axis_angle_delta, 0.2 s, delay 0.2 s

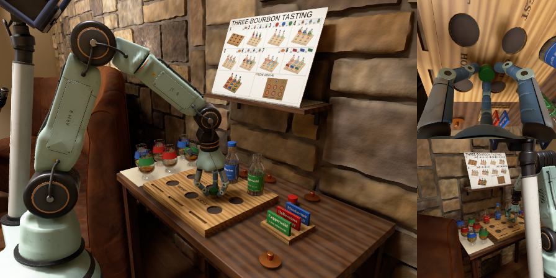R 393 -121 55, 12 2 -99, 94 -33 10, 32, tips 0 -23 147, 21 12 147, -21 12 147. Base. Camera -148 -772 486, 60 75 -29, 78 -63 -1

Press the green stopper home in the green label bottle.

position: 0.0 0.0 -0.1; gripper: 1.1; thumb: 0.0 1.0 -0.3; index: -1.2 -0.7 -0.6; middle: 1.3 -0.8 -0.5
